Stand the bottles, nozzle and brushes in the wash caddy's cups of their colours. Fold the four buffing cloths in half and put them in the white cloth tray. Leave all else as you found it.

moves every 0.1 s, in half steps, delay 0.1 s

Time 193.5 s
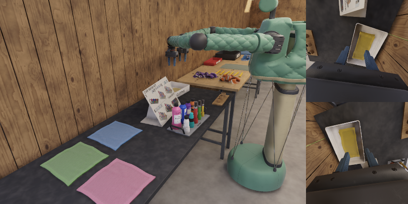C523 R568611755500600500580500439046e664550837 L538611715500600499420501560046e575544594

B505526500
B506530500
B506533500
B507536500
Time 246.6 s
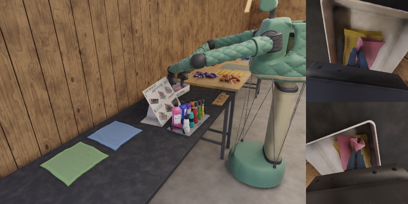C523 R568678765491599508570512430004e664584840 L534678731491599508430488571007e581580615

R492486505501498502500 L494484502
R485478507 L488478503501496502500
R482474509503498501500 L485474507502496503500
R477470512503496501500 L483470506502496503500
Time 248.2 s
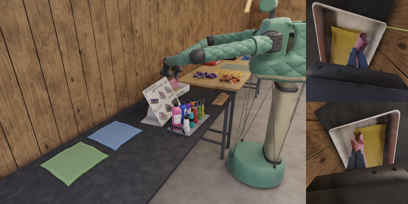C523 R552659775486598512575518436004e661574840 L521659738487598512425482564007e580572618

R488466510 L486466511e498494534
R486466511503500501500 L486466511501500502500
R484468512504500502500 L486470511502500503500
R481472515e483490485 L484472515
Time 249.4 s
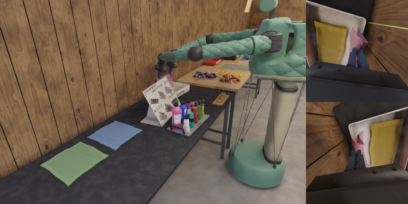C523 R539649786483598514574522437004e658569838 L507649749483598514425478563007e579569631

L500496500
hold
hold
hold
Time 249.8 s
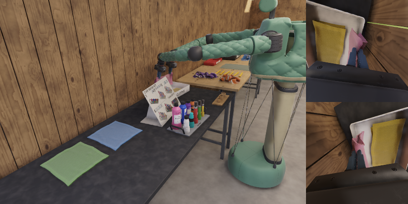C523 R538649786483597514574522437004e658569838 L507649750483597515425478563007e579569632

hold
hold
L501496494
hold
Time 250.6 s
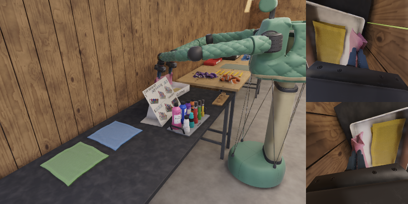C523 R538649786483597514574522437004e658569838 L507649749483597515425478563007e579569632

hold
hold
hold
hold
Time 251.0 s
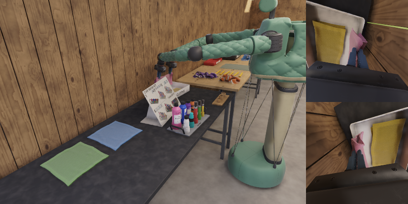C523 R538649786483597514574522437004e658569838 L507649749483597515425478563007e579569632

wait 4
R503504498 L502502496
R503510498 L502510496
R505520497503498501500 L502520496e503522531
R504526495 L504526495
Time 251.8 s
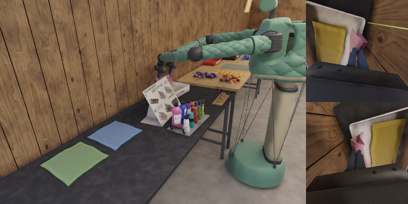C523 R538651786483597514574522437004e658570838 L507651749483597515425478563007e579570632

R507530496e483522480 L504530495
R507526496e487522482 L505530492
R507526493e487522482 L509528492
R512528490 L511526488
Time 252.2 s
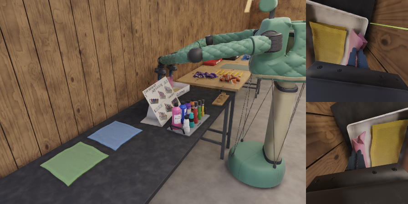C523 R539657786483597515575523437004e658572837 L507657748483598515425478563007e580573633

R516524488 L515524486
R518520484 L518520484
R522518482 L522516482
R523516481 L523514481
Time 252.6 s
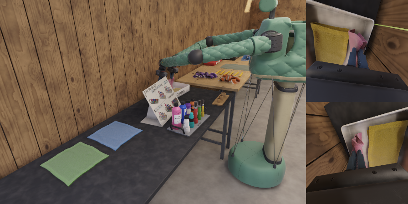C523 R542663783483597515575523437004e658575837 L510663746483597515425478563007e580575630

R522514482 L520514480
R523514481 L522516479
R523514481 L522514479
R523516481 L523514481
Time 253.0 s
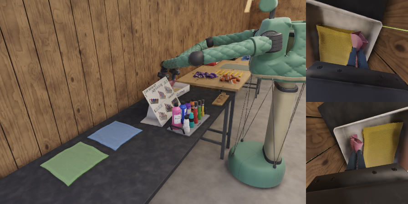C523 R547667780482597515575523437004e659577838 L515667742483597515425478563007e580577625

R522516482 L522516482e503514501
R522516482e490512488 L523516481
R522514482 L523514481
R522514482 L523516481
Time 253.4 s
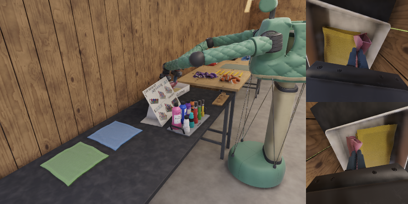C523 R551671776482597515574523437004e660579838 L519670739483597515425478563007e580577621

R522518482 L520518480
R522516482 L520518483
R523518481 L522518482
R522518482 L523518483
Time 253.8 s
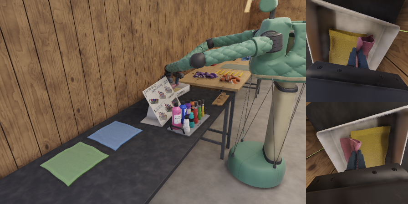C523 R555675772483597515575523438004e660580838 L523675735483597515425478563007e581579616

R520520483 L522518482
R520518483 L520518483
R523520483 L520518483
R521518484 L520518483
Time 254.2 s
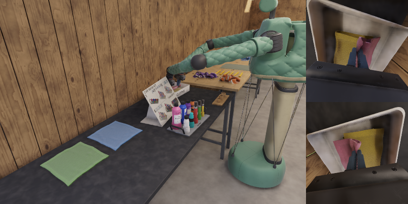C523 R559679769483597515575523437004e661583838 L527679732483597515425478563007e581581613

R519518485 L520520483
R519520485 L521520484e504516502
R518518487 L516516488e503512505
R512510490 L511508491
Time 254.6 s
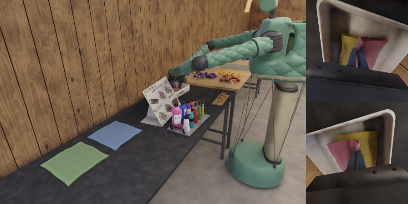C523 R562684766483597515574523437004e661586837 L531684729483597515425478563007e582583610

hold
hold
L502496499
R503498501
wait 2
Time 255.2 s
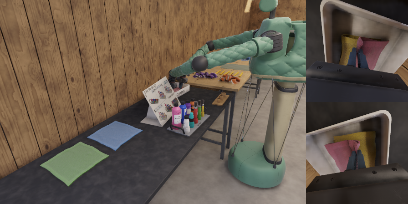C523 R563685765483597515575523437004e661587837 L532685728483597515425478563007e582583609

hold
L503496501
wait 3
R503496501500500500538 L502496499500500500534
hold
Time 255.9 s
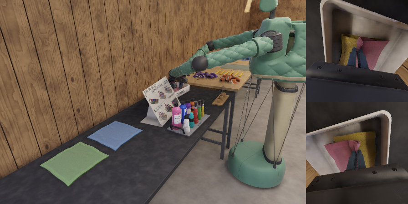C523 R563685765483597515575523437004e661587837 L532685728483597515425478563007e582583609

hold
R502498499
hold
hold
hold
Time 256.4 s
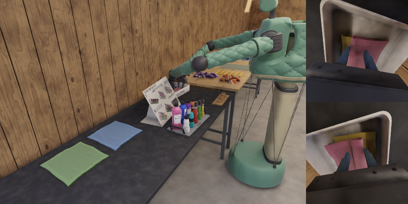C523 R563685765483597515575523437042e661587837 L532685728483597515425478563041e582583609

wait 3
R502494499 L503494498
R503486498499500498500 L505488497
R505478497498500497500 L505478497497500499500
R507470496496500498500e493490497 L507470496496500498500
R508466495496500498500 L507466496496500498500
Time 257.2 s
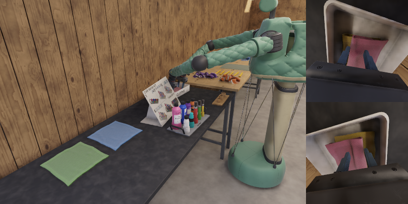C523 R564683765484598514575521437042e662586838 L532682728484598514425479563041e582582608

R507464496496500498500 L507466493498500497500
R507468493497500495500 L507468496498500497500
R504474495 L507474496498500497500
R503482498 L505482497
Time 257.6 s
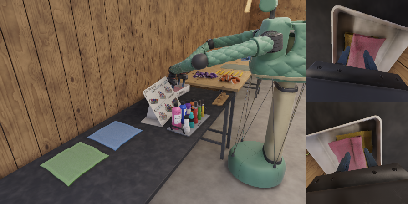C523 R565676764486598512575518437042e662583839 L533676727486598512425481563041e582579607

hold
hold
hold
R503486498499500498504 L503486498500500500504
R505472497 L505470497497500499500
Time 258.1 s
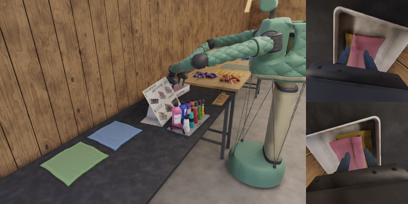C523 R565675764487598512575518437042e662582839 L533675726486598511425482563041e582578607

R504454495496500498500 L506454494496500498500e496482512
R508442495 L508442495498498497500e495476510
R508426495497498495500 L509426492497498495500e496470505
R509414492497498495500 L512416493495498496500e495468508
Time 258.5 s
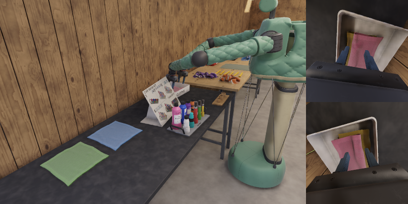C523 R566667764488599510576515436046e663579841 L534667726488599510424484563045e581573605

R507408493494498494500 L511408491494498494500e495464508
R509412492494498494500e493466500 L514412491496498493500e499468506
R507410493496498493500 L511408491496498493500e496466509
R507408493497498495500e487482491 L511408491496498493500e498466508
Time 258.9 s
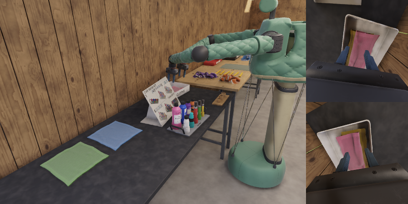C523 R567650762492599506577510437046e664570843 L536650724491599507423489563045e581564603

R510412494497498495500e493468497 L512410490496498493500e495468508
R510408494496498493500e492474495 L511406491494498494500e498466508
R509404492496498493500e491460494 L511406491494498494500e499466513
R509416492496498493500e490468492 L512414493497498495500e499472513
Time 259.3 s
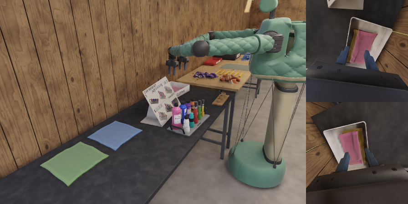C523 R568631761495600503578506438046e664562844 L538631722495600503422494562045e581555601

R506420494497498495500e490468495 L510420494497498495500e500470512
R507436493497498495500e489484490 L510434494497498495500
R507448496e489486490 L508450495
R505464497499500498500 L507466496496500498500
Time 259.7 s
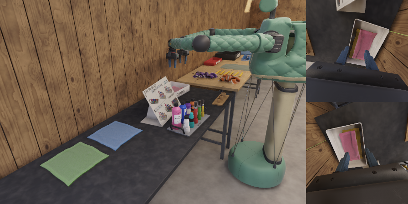C523 R570615760499600501579501439046e665555844 L540615721499600501421499561045e581547600

R503480498 L503478498
L502490499500500500500
hold
hold
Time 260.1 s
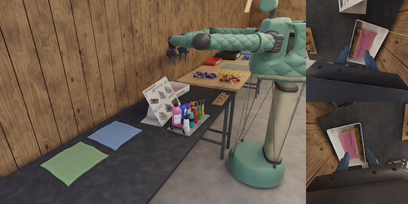C523 R570611760500600500579500439046e665553844 L540611720500600500421500561045e582545600

hold
B500501500
B501504500
B502507500
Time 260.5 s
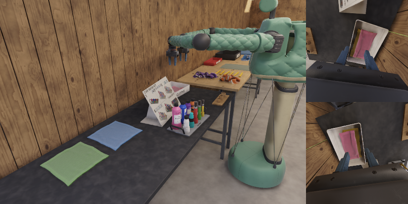C523 R570611759500600500579500439046e665553844 L540611720500600500420500561045e582545600

B502510499
B503514499
L502496496 B504517499
B504520499
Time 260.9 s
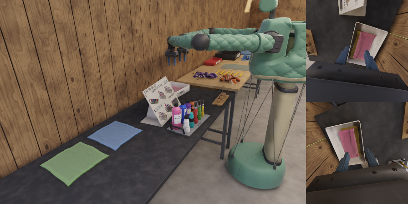C523 R568611756500600500579500439046e663553841 L538611717500600500421500561045e579545597

B505522499
B506525499
B506528499
L501498497 B506531499
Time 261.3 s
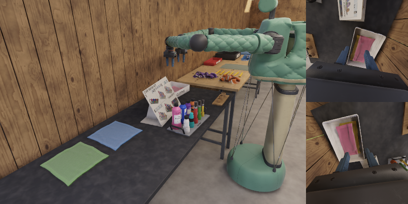C523 R563611748500600500579500439046e658553833 L533611709500600500421500561045e574545589

B507534499
B508536498
B509540498
B509542498
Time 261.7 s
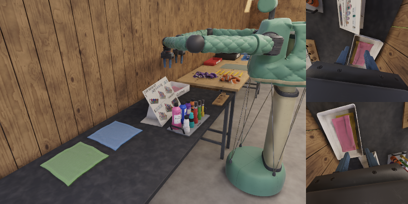C523 R556611736500600500579500438046e652553821 L526611697500600500421500561045e567545578

B510544498
B510546498
B510548498
B511550498
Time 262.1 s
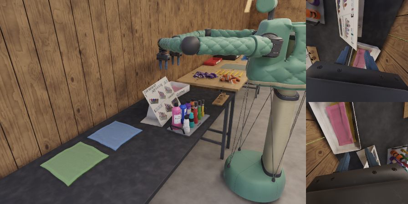C523 R546611721500600500578500438046e643553806 L516611682500600500421500562045e557545563

B512554498
B512555498
B512557498
B513558497
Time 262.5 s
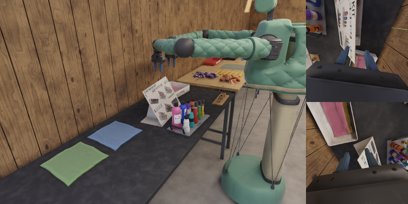C523 R535611702500600500578500437046e633553787 L504611664500600500422500562045e545545545

B514561497
B514562497
B514564497
B514566497
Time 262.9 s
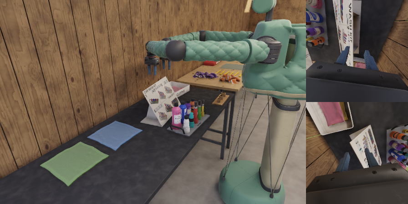C523 R522611682500600500577500437046e621553767 L491611644500600500422500563045e531545525

B514566497
B515567497
B515568497
B515568497
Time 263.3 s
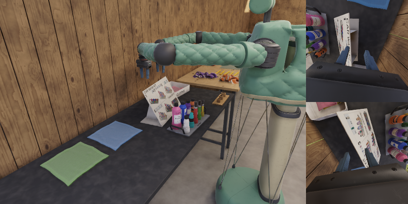C523 R508611660500600500577500436046e608553744 L477611622500600500423500564045e515545503

B515569497
B515569497
B515570497
B515570497
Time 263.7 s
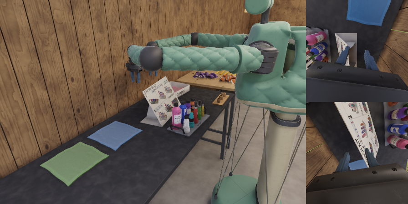C523 R493611637500600500576500435046e593553720 L461611599500600500424500564045e499545480

B516571497
B515568497
B516570497
B515568497
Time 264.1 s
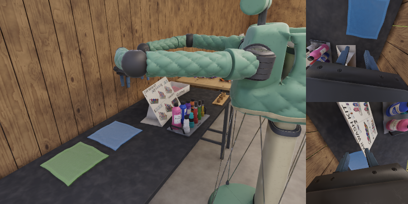C523 R478611614500600500576500435046e578553696 L445611576500600500424500565045e482545457

B515568497
B515568497
B514566497
B514566497
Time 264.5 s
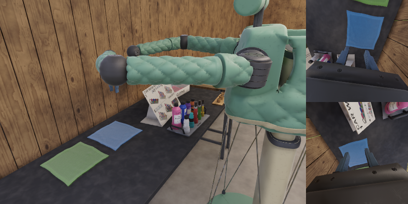C523 R462611591500600500575500434046e564553673 L430611554500600500425500566045e465545434

B514564497
B514565498
B514562497
B514561497
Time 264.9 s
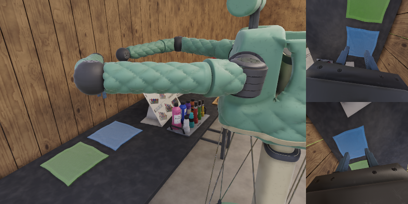C523 R447611570500600500575500433046e550553650 L415611533500600500425500566045e449545413

B513559497
B512558498
B512557497
B512554498
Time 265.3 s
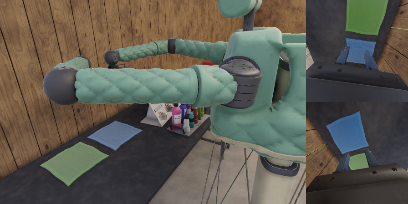C523 R434611551500600500574500433046e537553630 L401611514500600500426500567045e434545393

B512551498
B511550498
B510548498
B510546498
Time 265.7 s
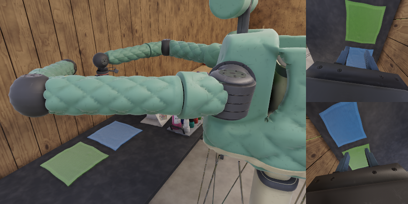C523 R422611534500600500574500432046e525553612 L389611498500600500426500567045e421545377

B510542498
B509540498
B508537498
B508536498
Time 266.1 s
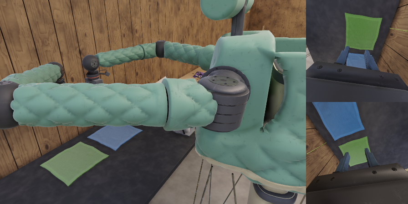C523 R412611520500600500573500432046e515553598 L378611484500600500427500568045e410545363

B507533498
B506530499
B506526499
B505524499
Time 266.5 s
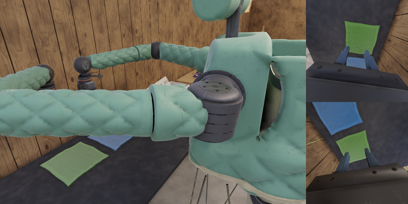C523 R404611510500600500573500432046e508553587 L371611474500600500427500568045e401545352

B504521499
B504518499
B504515499
B503512500
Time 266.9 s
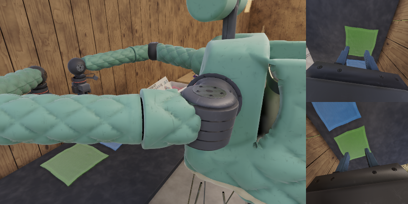C523 R400611504500600500573500431046e503553579 L366611468500600500427500568045e396545345

B502509500
B501505500
hold
hold
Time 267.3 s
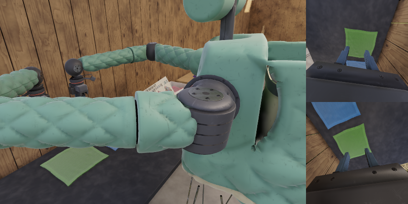C523 R398611501500600500573500431046e501553576 L364611465500600500427500568045e393545342

hold
hold
hold
hold
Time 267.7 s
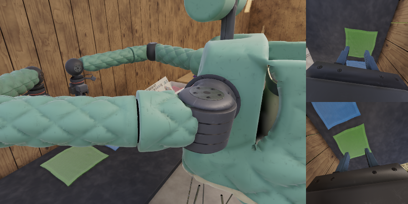C523 R398611502500600500573500431046e500553576 L364611466500600500427500568045e393545342

hold
hold
hold
R501508502 L503508500
R499522506500498500500 L500522503500498500500
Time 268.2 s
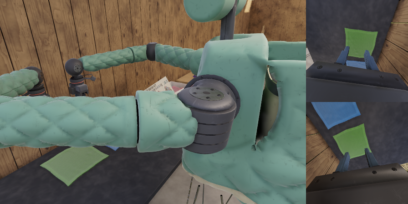C523 R398611501500600500573500431046e500553576 L364611465500600500427500568045e393545342

R495540509 L497540505
R491552512500496500500 L496552508500496500500
R491568515500496500500 L496568511500496500500e496540531
R489576519500494500500e488540491 L494576512500496500500e496546534
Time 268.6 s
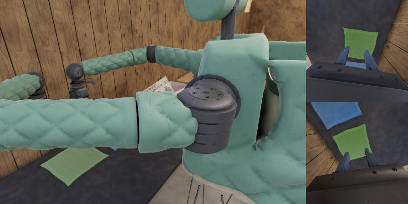C523 R397619503500600500574500433046e500557576 L363619467500600500426500567045e393549344

R489580519501494502500e487542490 L494580512501494502500e494550535
R486580518500494503500e486542488 L496582511501494502500e500554538
R489586519e489532489 L496584511500494500500e498554540
R488580520500496500500e485550484 L494582512500494500500e499554541
